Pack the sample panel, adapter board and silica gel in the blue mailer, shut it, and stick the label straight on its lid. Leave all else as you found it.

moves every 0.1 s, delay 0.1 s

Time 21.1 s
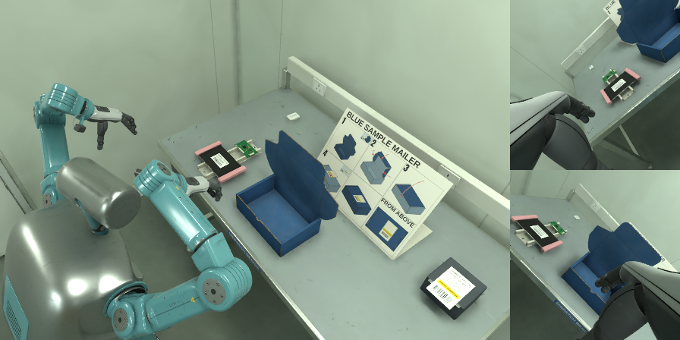C546 R464718419500600500577500564096t515488623i521606624m504606625e487698350 L394715486500600500423500437096t515512623i521394624m504394625e333710510

hold
Lt500501499i500498499
Lt500508497i500491496m500495498
Lt499515492i500485491m500486492
Lt499520487i500478485m500483488
Lt500517487m500484488
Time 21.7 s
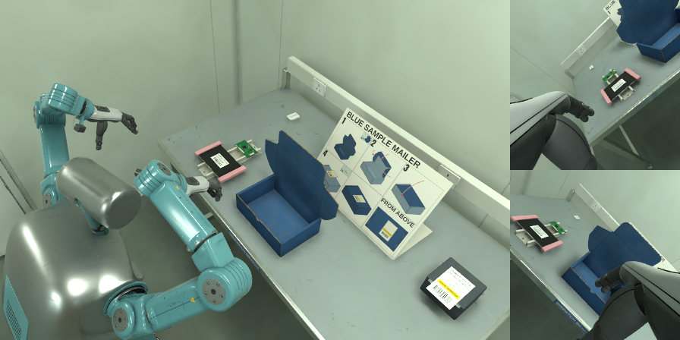C546 R464718419500600500577500563096t515488623i521606624m504606625e487698350 L394715486500600500423500437096t515519620i521389622m504389623e333710510

Lt499510490i500489490m500491492
Lt501505495i500495494m500492494
hold
Lt501501499i500499498
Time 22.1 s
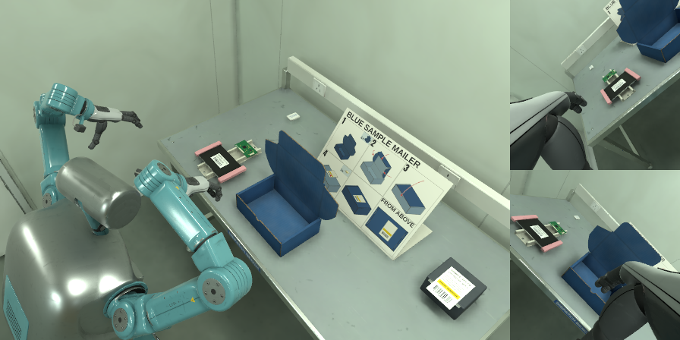C546 R464718419500600500577500563096t515488623i521606624m504606625e487698350 L394715486500600500423500437096t514536607i521371609m504373611e333710510

R500499500 L500499500m500499499
R499495499e501498502 L499495499e499496499
R499490499e501496504 L499490499e498491498
R498486499e500492503 L498486499e497487497
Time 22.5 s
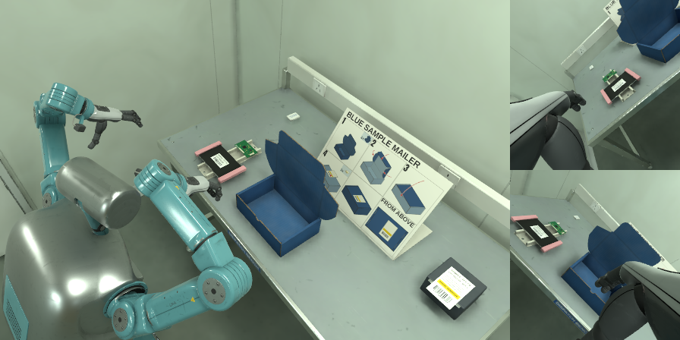C546 R464717419500600500577500563096t515488623i521606624m504606625e487698351 L394714485500600500423500437096t516536606i521370607m504370608e333709510

R499483499500500499500e498488502 L499483499e497484497
R499479500e497485501 L499479499501500499500e498481496
R499476499e496483501 L499476499e500480496
R499474499e495482500 L499474500e501479496
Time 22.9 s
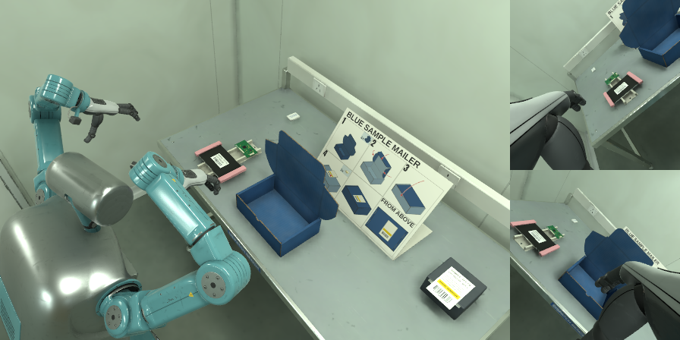C546 R463709418501600500577499564096t515488623i521606624m504606625e486692352 L393706485501600500423501437096t516536606i521370607m504370608e332702509

R500475500e495482500 L500476500e500479496
R500478500e495483498 L500479499e499480496
R500482500e496484498 L500481500e498482497
R500480500e496483498 L500479500e498481496
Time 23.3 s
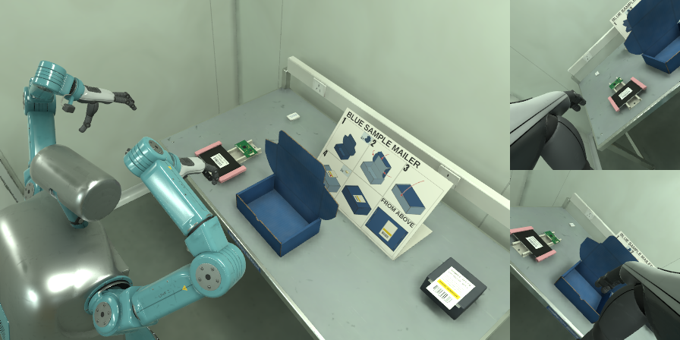C546 R463698418501600500577499564096t515488623i521606624m504606625e483684352 L393696485501600501423501437096t516536606i521370607m504370608e332693507

R500479500501500500500e495482498 L500479500e498481496
R500481500e496483497 L500481500e498482497
R500479500e495482498 L500479500e499480496
R500478500e494481499 L500478500e499480496
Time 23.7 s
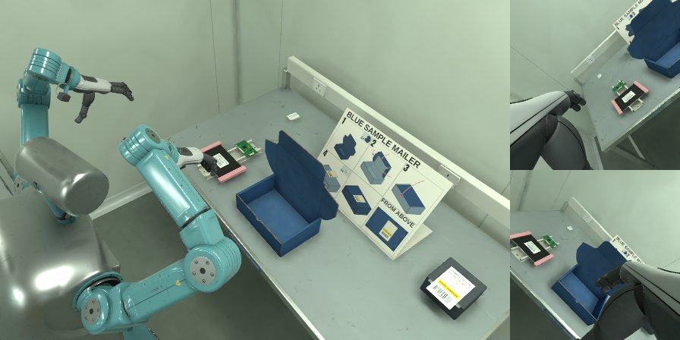C546 R463690418501600501577499564096t515488623i521606624m504606625e481677351 L393687485501600501423501437096t516536606i521370607m504370608e331685505

R500479500e495482499 L500479500e499481496
R500481500e495483498 L500481500e498482497
R500481500e495483498 L500481500e498482497
R500481500e495483499 L500481500e499482497
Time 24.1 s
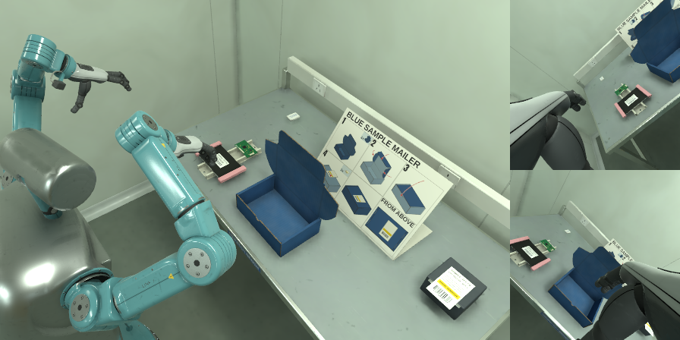C546 R463680418501600501577499564096t515488623i521606624m504606625e479669350 L393678485501600501423501437096t516536606i521370607m504370608e331677504

R500479500e495482500 L500479500e499481497
R500478500e495481499 L500478501e499480496
R500480500e495481499 L500480500e499481496
R501482500e496483499 L501482500e499482497
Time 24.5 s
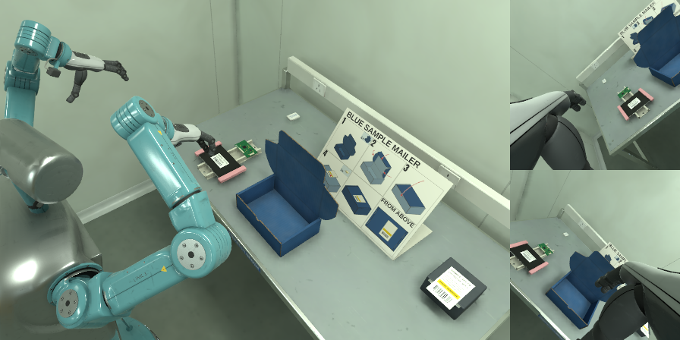C546 R463671418501600501577499564096t515488623i521606624m504606625e477662350 L393669485501600501423501437096t516536606i521370607m504370608e330669502

R501480501e495482500 L501479501e499480496
R501480501e495482500 L500480500e499481496
R500481500e496483500 L500481500500500500500e500482497
R500480500e496482500 L501480501e500481497
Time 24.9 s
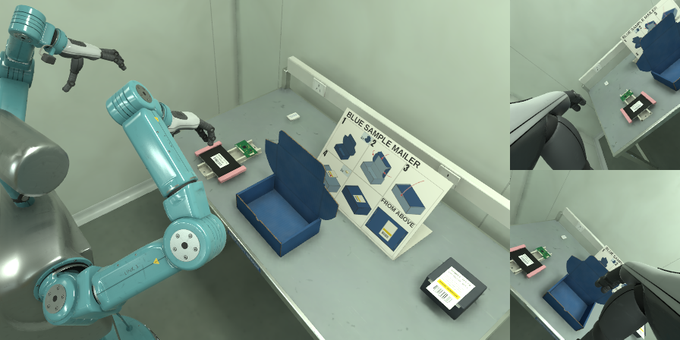C546 R463663418501600501577499563096t515488623i521606624m504606625e475654349 L393660485501600501423501437096t516536606i521370607m504370608e330661501

R501478501500500500500e495481501 L501478501e500479496
R500480501e496483501 L500480500500500500500e499481497
R500480500e496483501 L500481500e499481497
R501480500e496483501 L501480501e499481497
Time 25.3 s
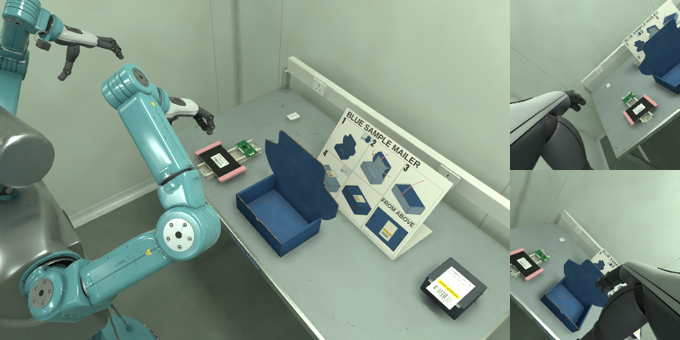C546 R463654419501600501577499564096t515488623i521606624m504606625e473647350 L393651485500600500423501437096t516536606i521370607m504370608e330652499

R501482500e497484502 L501481501e500482497
R501485501e498486501 L501484500e499483498
R501488501499500500500e499489502 L501488500e497485498
R501492501e499494504 L501492501e498490499
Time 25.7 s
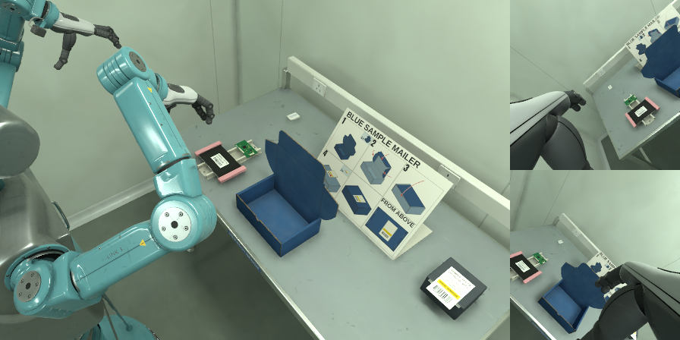C546 R463646419500600501577499563096t515488623i521606624m504606625e472640350 L394643485500600500423500437096t516536606i521370607m504370608e329644498

Re500500504
L501499501499500501500
hold
L500499499500500500500
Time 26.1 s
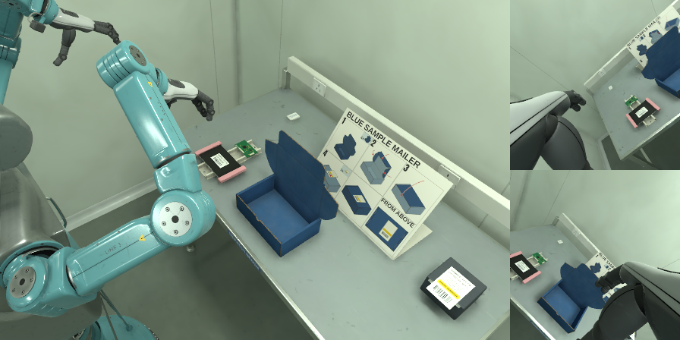C546 R464645419500600500577500563096t515488623i521606624m504606625e472639351 L394642486500600500423500437096t516536606i521370607m504370608e329642498

L499499499
hold
B504498499
B512492497
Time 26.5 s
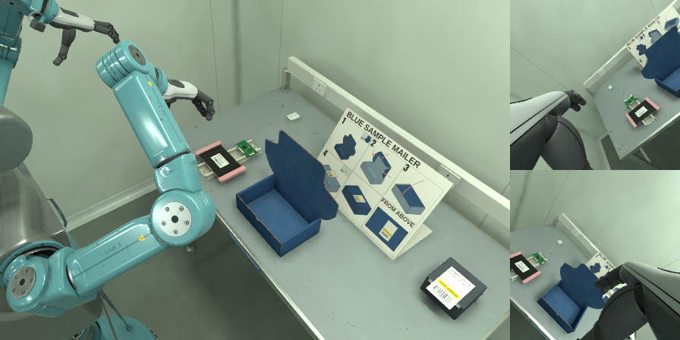C546 R464644419500600500577500563096t515488623i521606624m504606625e472639351 L394641486500600500423500437096t516536606i521370607m504370608e329642498

R502500500500500501500 B523485495
B533478493
B541472491
B546469490
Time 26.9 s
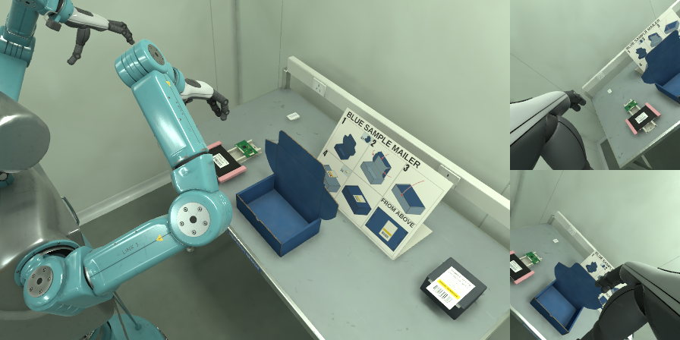C546 R475644418500600500578500562096t515488623i521606624m504606625e483639351 L406641486500600500422500438096t516536606i521370607m504370608e342642499

B550467489
B551466489
B549467489
R500500500 B545470490
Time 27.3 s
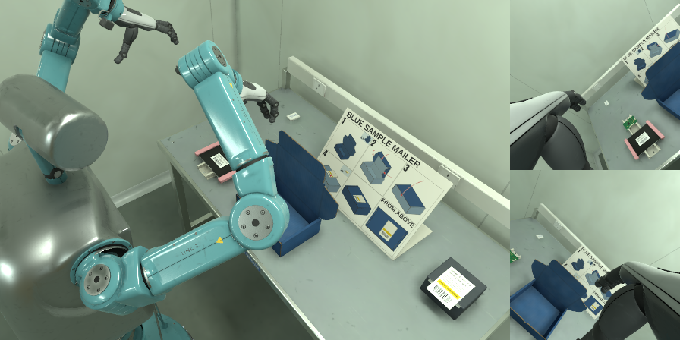C546 R503644417500600500580500560096t515488623i521606624m504606625e508639349 L437641487500600500420500440096t516536606i521370607m504370608e373642502

B539474492
B531479493
B522485495
B511492497
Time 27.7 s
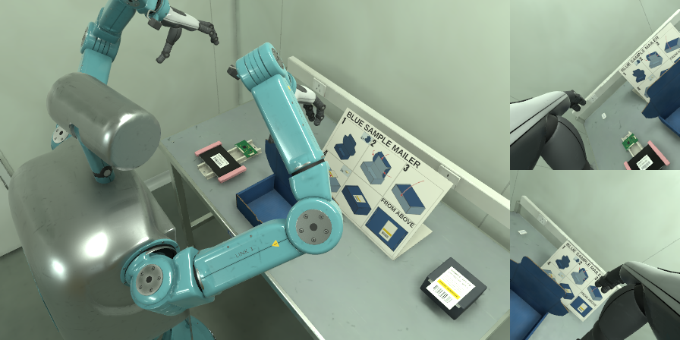C546 R526645415499600500582501557096t515488623i521606624m504606625e529639347 L462641486499600500418499443096t516536606i521370607m504370608e398642503

hold
hold
hold
hold
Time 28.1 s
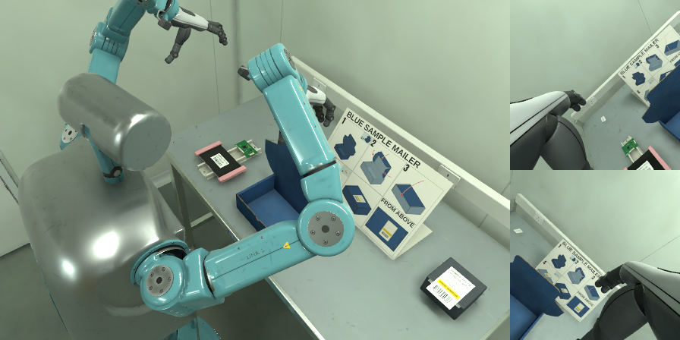C546 R529644414500600500582500557096t515488623i521606624m504606625e532639346 L465641486500600500418500443096t516536606i521370607m504370608e402642503

hold
hold
hold
hold
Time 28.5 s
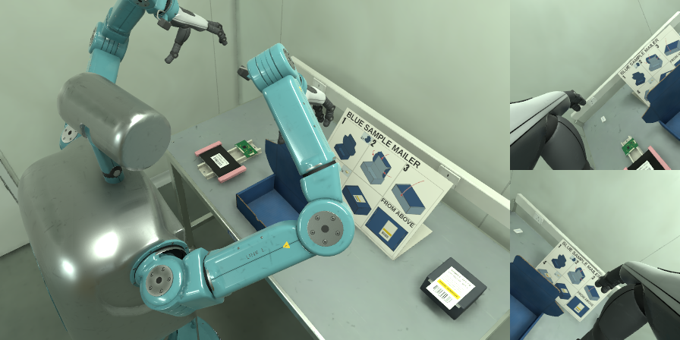C546 R529644414500600500582500557096t515488623i521606624m504606625e532639346 L465641486500600500418500443096t516536606i521370607m504370608e402642504

hold
R503512497t500505501i500495501m500494500e503502489 L501512503t500495505i500505505m500506505e490504502
R506525493500501500500t500511501i500489501m500489500e504503477 L501526506t500489509i500511509m500511509e479507504
R508535491500502500500t500511501i500488501m500488500e504504469 L501535509t500488509i500512509m500512509e476512505
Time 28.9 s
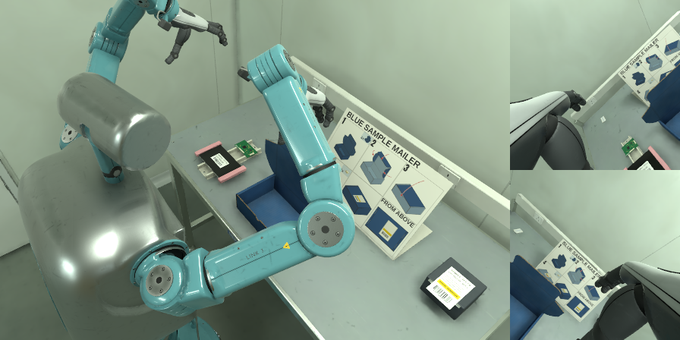C546 R530646414500600500582500557096t515489623i521604625m504605625e533639344 L465643487500600500418500443096t515536607i521371608m504371609e400643504

R510540489500502500500t500513500i500488500m500488500e503503466 L502540511t500490507i500513509m500512509e479519506
R512546488500502500500t500512500i500489500m500488500e504510468 L503547512t500493504i500504503m500505504e481524507
R512549487500502500500t500512500i500489500m500488500e506518473 L503551513i500503502m500505503
R512552486500503501500t500502500i500499500m500497500 L502552513t500497502i500502502m500502501
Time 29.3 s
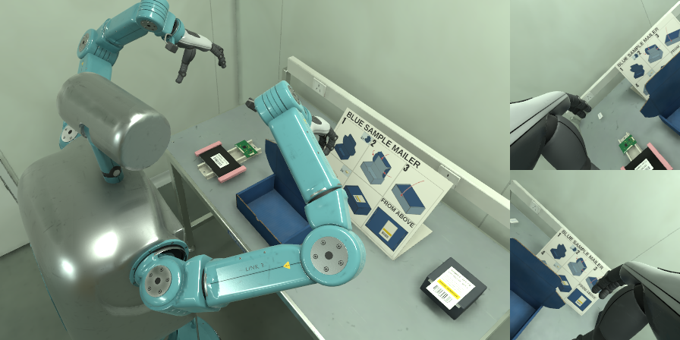C546 R534663409500600500584500554070t515504624i521588626m504590625e534642331 L466661491500600500418500443096t516523617i521385618m504384620e391650506

R513551486t500511500i500494500m500497500 L502552513i500506502m500505501
R513551486500502500500t500501500i500498500m500498500 L503552513500499500500t500505497i500501501m500501501
R513551486500503500500t500504500i500496500m500495500 L503552513t500500499i500501500
R513552487500503500500t500503500i500497500m500498500 L502552513t500492503i500504502m500502501
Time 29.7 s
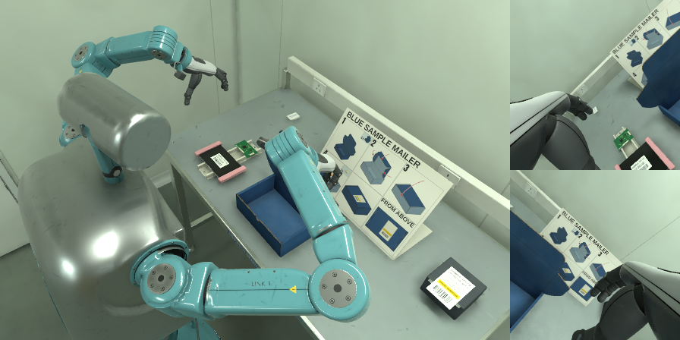C546 R539686403500600500586500552054t515514625i521582626m504584625e537653321 L467683497500600500418500443096t516521619i521389620m504388621e384661508

R512552487500502500500t501519497i500488498m500494499 L502552513t500478506i500514504m500507501
R512551486500502500500t500501500i500498500m500498500 L503552514t500500501i500499500m500499500
R513551486500503500500 L503553513t500498500i500501501m500501500
R513552486500503500500 L502553513t500511497i500491498m500495499
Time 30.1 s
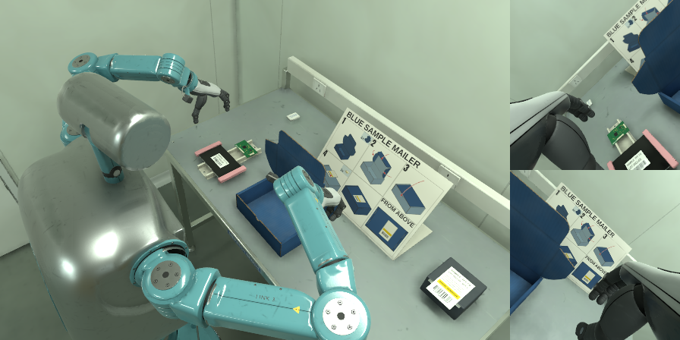C546 R545708397500600500588501548037t516524623i521574625m504578625e537665313 L469706502499600500418499442096t515508622i521396623m504391622e379669508

R513551486501503500500 L502552513i500496498
R512547487 L503552514i500496498
R511543489500502499500e496514491 L503552513
R509537491 L502548512
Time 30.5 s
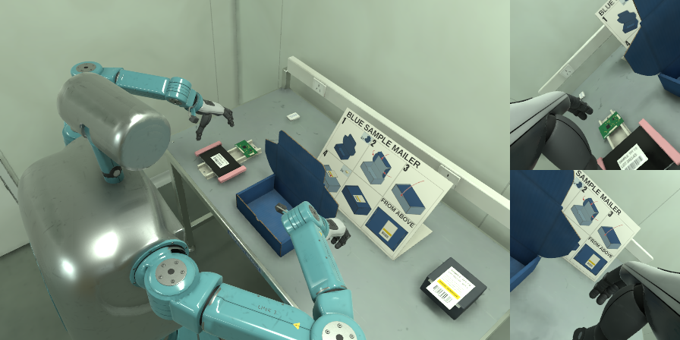C546 R550730391499600500589500545048t515515624i521578626m504579625e535675307 L470729508499600500418499442096t515519620i521388620m504387622e378676507

R507529492500502500500 L502543511
R504517495 L502537509500499499500
L501530507e507506501
L501517504e505502501
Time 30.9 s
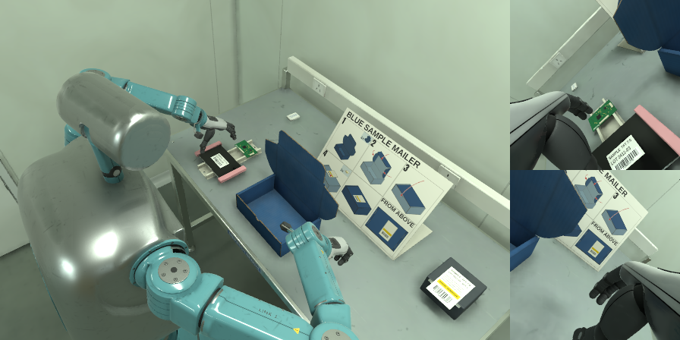C546 R553742388500600500590500543048t515515624i521578626m504579625e534679305 L471748513500600500419499442096t515519619i521387620m504387622e380681507

L501505502
hold
hold
L500508500
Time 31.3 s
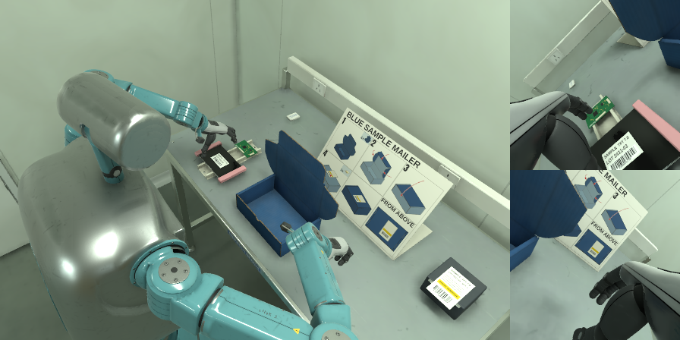C546 R553742388500600500590500543048t515515624i521578626m504579625e534679305 L471752514500600500419500442096t515519619i521387620m504387622e381682507

L500517500
L499524500
L500527501500501500500
L500525500
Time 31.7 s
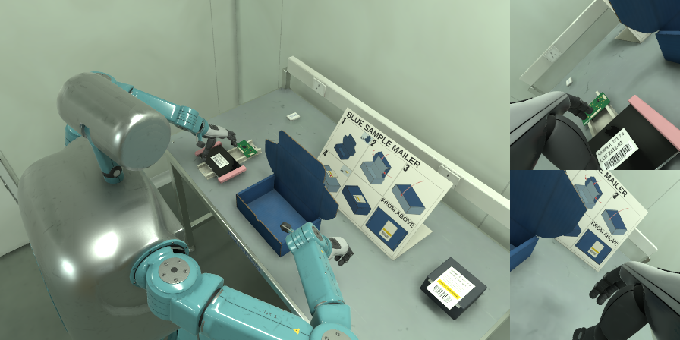C546 R553742388500600500590500543048t515515624i521578626m504579625e534679305 L471758514500600500419500442096t515519619i521387620m504387622e383684507

L500520500
L500514500
L500509500
L500504500
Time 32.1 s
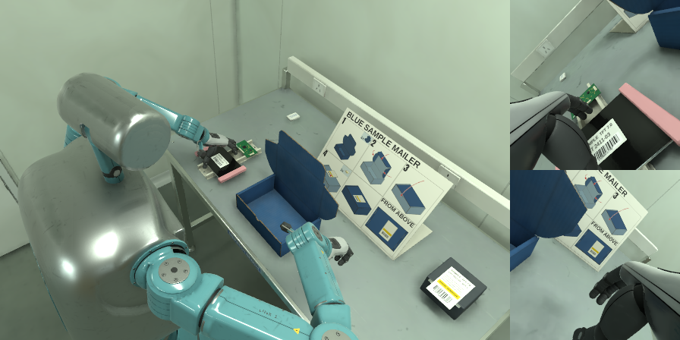C546 R553742388500600500590500543048t515515624i521578626m504579625e534679305 L471767514500600500418500442096t515519619i521387620m504387622e385688507

hold
L500500500
hold
Lt500496502i500502502m500503502
Lt500494503i500505503m500505503
Lt500494503i500506503m500506503
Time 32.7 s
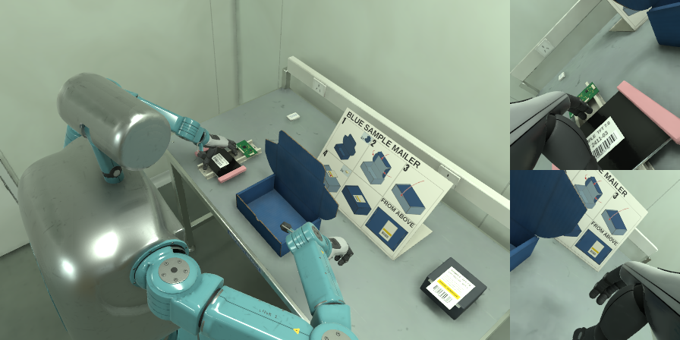C546 R553742388500600500590500543048t515515624i521578626m504579625e534679305 L471769514500600500418500442096t515519620i521387620m504387622e385689507

Lt500495502i500508503m500506502
Lt500496502m500506501
Lt500496502
Lt500501500m500505501
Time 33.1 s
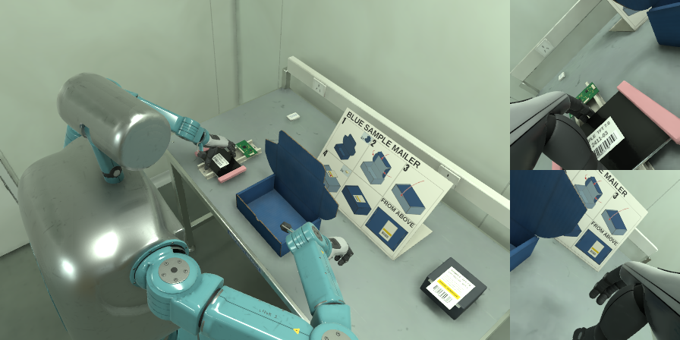C546 R553742388500600500590500543048t515515624i521578626m504579625e534679305 L471769514500600500418500442096t515513623i521395624m504394625e385689507

Li500505501m500506500
Li500504501
Lt500496501i500504501m500499500
Lt500489503i500505501m500499500
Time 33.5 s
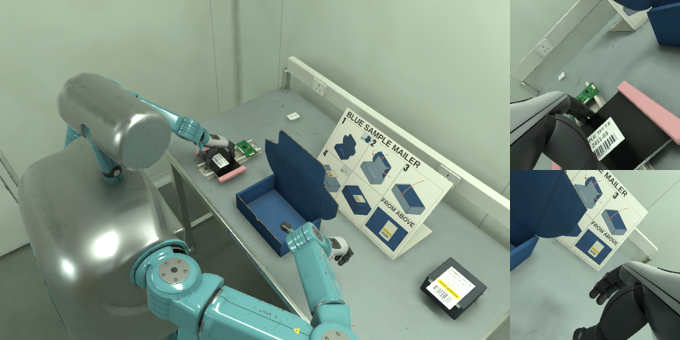C546 R553742388500600500590500543048t515515624i521578626m504579625e534679305 L471768514500600500418500442096t515514622i521399625m504400625e385689507

Lt500484504i500508502m500501501
Lt500485504i500509502m500504501
L500495500t500483504i500512502m500507500
L500490500
L501483499
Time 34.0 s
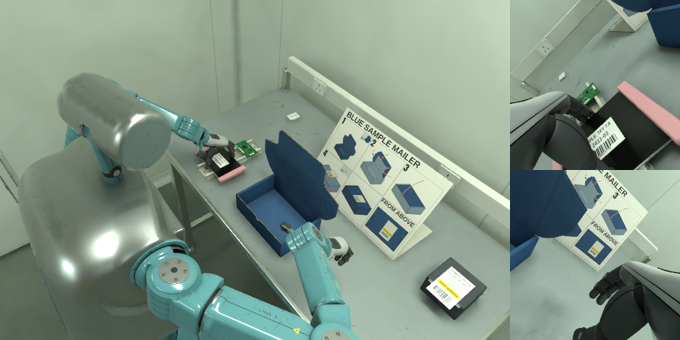C546 R553742388500600500590500543048t515515624i521578626m504579625e534679305 L471767514500600500418500442096t515511623i521400625m504400626e385688507

L502478496
L504473493
L506471490
L510471486
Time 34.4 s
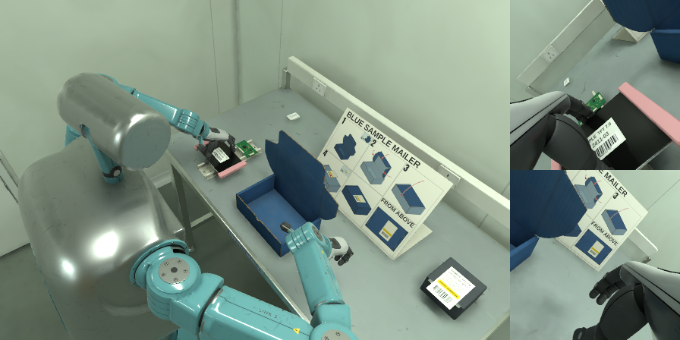C546 R553742388500600500590500543048t515515624i521578626m504579625e534679305 L472757512500600500418500442096t515511623i521400625m504400625e383685507

L514474481e512493503
L520479476e520495504
L524484472
L529489467
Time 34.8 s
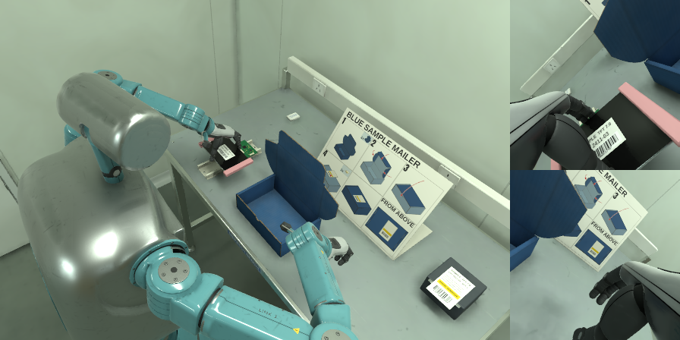C546 R553742388500600500590500543048t515515624i521578626m504579625e534679305 L479747503500600500418500442096t515511623i521400625m504400625e388683508

L532492464
L533495462
L533496462e547506493
L532498462e547505490
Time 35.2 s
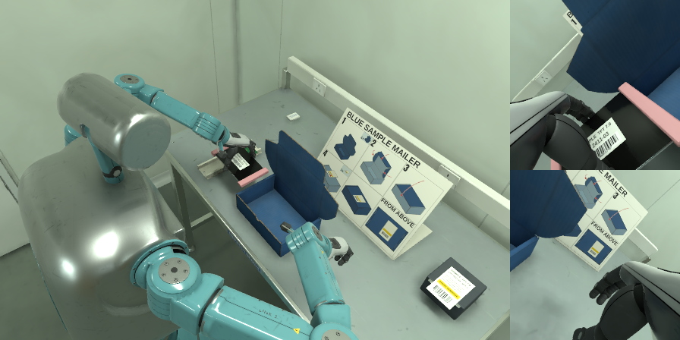C546 R553742388500600500590500543048t515515624i521578626m504579625e534679305 L492745487500600500418500442096t515511623i521400625m504400625e405686508

L531499461e546506487
L531500461e545507483
L531500461t501484503i499511501e544506480
L530501461e542506477
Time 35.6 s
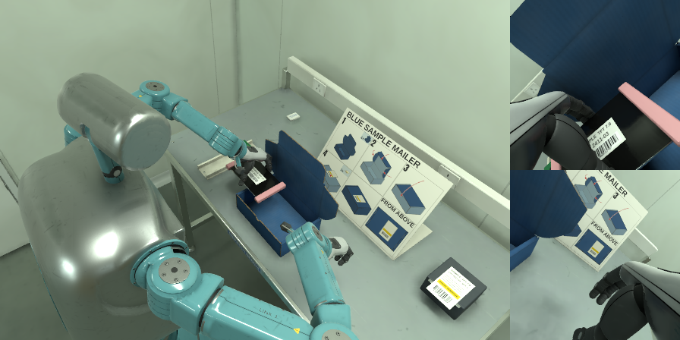C546 R553742388500600500590500543048t515515624i521578626m504579625e534679305 L506744470500600500418500442096t515511623i521400625m504400625e425688502

L528502462e539506475
L526502466e534505475
L523504471e528505477
L518505478
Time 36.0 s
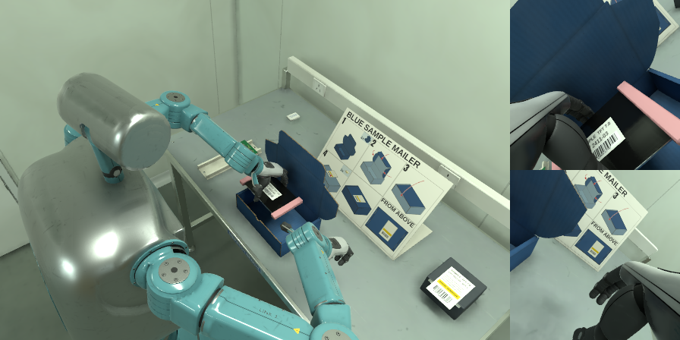C546 R553742388500600500590500543048t515515624i521578626m504579625e534679305 L518745455500600500418499442096t516511623i521401625m504400625e442691492

L513505484
L507502491
hold
hold
